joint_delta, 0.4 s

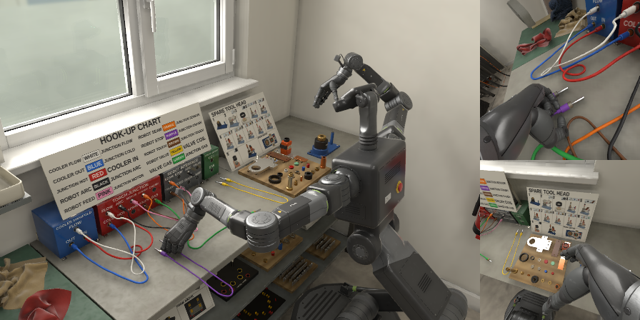R joints 143 72 -88 101 -58 95 -121, 395 -280 332, -27 55 -79, 94 -3 -34, 96, tips 15 -12 123, 21 106 124, 4 106 125, -13 107 122, -28 104 102. L joints 87 83 -84 97 -132 83 -65, 472 598 -5, 22 0 -97, 2 -100 0, 6, tips 18 -32 106, 18 -62 108, 6 -43 74, -10 -40 66, -21 -39 60. Torso joints 169. Base. Camera -438 1335 974, 56 -68 -47, -76 -65 2

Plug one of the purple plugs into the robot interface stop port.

Rt500500500 L501500500500500501499495t500496500i501504500m500500500r500501500l500500500 B500500500
